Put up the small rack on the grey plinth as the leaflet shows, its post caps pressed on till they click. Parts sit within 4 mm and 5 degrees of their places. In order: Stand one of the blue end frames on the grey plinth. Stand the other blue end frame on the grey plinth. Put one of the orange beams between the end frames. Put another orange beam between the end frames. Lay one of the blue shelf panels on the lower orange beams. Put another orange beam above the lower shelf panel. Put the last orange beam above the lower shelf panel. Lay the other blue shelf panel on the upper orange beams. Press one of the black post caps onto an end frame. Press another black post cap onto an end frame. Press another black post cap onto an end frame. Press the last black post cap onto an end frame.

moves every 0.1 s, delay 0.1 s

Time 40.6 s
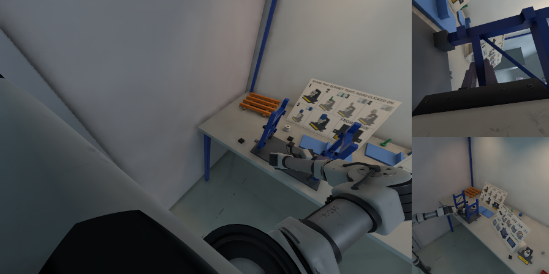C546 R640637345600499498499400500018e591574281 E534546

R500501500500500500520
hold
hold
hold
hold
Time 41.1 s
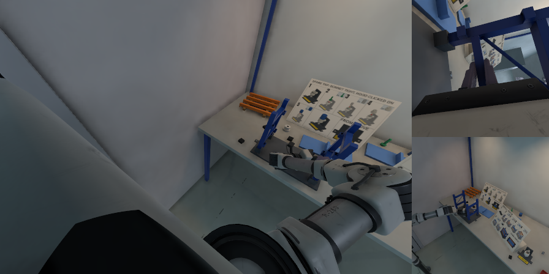C546 R640637345600499498499400500029e591574281 E534546

hold
R500500500
hold
hold
hold
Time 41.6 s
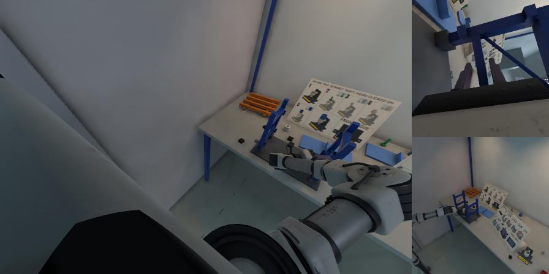C546 R640637345600499498499400500038e591574281 E534546

hold
hold
hold
hold
hold
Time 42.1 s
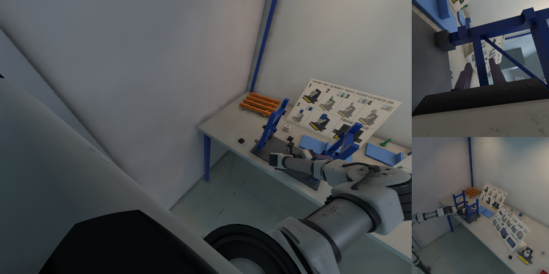C546 R640637345600499498499400500038e591574281 E534546

hold
hold
hold
hold
hold
